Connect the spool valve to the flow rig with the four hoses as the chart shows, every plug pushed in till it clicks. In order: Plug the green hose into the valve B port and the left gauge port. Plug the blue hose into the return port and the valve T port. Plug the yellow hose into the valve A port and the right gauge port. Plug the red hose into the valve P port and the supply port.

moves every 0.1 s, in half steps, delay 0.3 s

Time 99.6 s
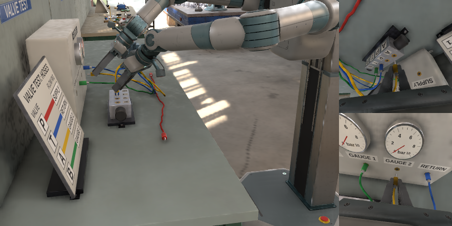C522 R416600611430570489485500599014e509522685 L447601560440571537448500415015e557538487

R475500501 L503528500
R473500499 L501530501
R474498498 L501526501
R479498499 L503522503
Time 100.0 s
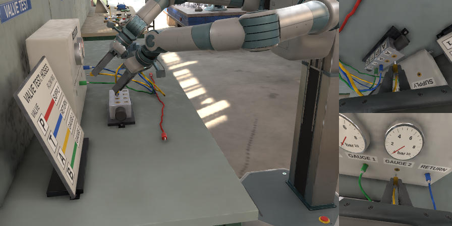C522 R415601611430571489485500599014e509523683 L447603559440571537448500414015e557539487

R482498499 L503520503
R482498499 L503520503
R473498499500500503500 L501524501
R465498497499500504500 L501532501500500497500
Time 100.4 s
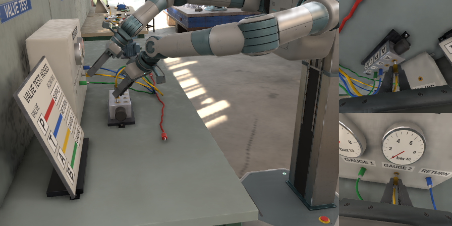C522 R411601611430571489485500599014e509525681 L447607559440571537448500414015e557541487

R455498496499500507500 L500540503497500494500e484512517
R452500496497500509500e500528465 L500546503496500493500e485510519
R452498496 L500556503495500490500
R453498497497500511500 L501564501495500487500
